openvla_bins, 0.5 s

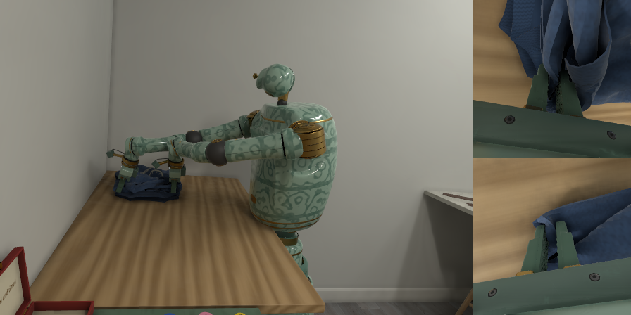R -496 131 1546, -42 84 33, -15 -42 89, 12. L -278 140 1604, -15 87 47, -14 -49 86, 11. Base. Camera 1319, 11 -98 -19

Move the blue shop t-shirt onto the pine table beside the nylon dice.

127 129 128 128 128 128 22 128 128 128 128 128 128 24 128 128 128
